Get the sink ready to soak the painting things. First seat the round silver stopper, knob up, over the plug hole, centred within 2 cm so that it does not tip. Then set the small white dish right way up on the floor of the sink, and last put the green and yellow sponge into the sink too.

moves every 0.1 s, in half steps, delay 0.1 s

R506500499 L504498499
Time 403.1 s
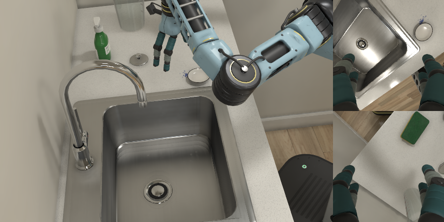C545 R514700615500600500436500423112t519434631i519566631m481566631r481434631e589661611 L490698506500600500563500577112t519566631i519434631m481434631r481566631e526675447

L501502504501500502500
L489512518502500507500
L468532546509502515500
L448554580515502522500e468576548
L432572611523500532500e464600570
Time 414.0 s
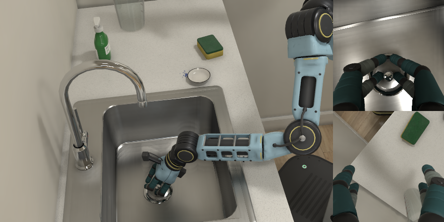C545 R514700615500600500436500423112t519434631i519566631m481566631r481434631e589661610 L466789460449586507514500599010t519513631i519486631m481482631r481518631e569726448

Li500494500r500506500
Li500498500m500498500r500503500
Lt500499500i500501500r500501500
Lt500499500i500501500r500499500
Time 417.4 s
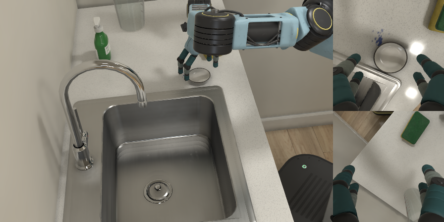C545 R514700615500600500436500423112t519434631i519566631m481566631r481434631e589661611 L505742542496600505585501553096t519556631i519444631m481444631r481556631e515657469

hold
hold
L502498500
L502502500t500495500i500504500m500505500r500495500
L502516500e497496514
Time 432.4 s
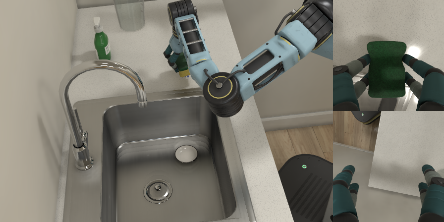C545 R521700622500600500406500465112t519434631i519566631m481566631r481434631e596662624 L493736541500598521593492536048t518530631i519466631m481466631r481532631e521699461

L430500380490500498500
L430508380490500498500
L432520383490500500500
L431534386492500500500
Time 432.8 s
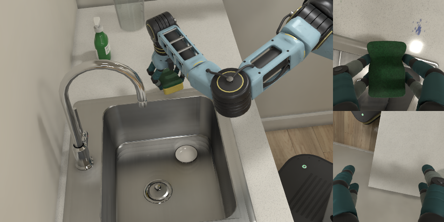C545 R521700622500600499406500465112t519434631i519566631m481566631r481434631e596662624 L480736520503599516593491536048t518530631i519466631m481466631r481532631e524687450

L433554395493500502500
L436574406497498505500
L441594422
L448608436500498508500
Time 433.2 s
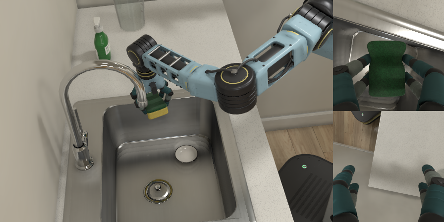C545 R521700622500600499406500465112t519434631i519566631m481566631r481434631e596662624 L468744502503599513593493537048t518530631i519466631m481466631r481532631e526681447

L454620452502496509500
L461628464504496509500
L469630474504496509500
L476628482504498507500
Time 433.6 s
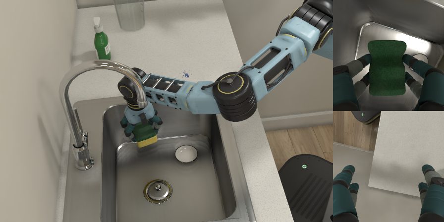C545 R521700622500600500406500465112t519434631i519566631m481566631r481434631e596662624 L459764492499599514592495538048t518530631i519466631m481466631r481532631e526691450

L484616490502498507500
L493600496
L498576501
L501552504
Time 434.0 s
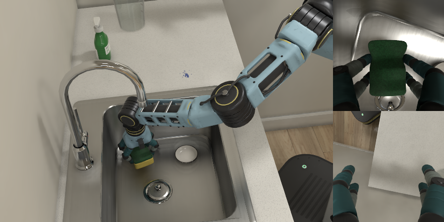C545 R521700622500600500406500465112t519434631i519566631m481566631r481434631e596662624 L455785489497599516592497540048t518530631i519466631m481466631r481532631e525703457

L503530505
hold
hold
hold
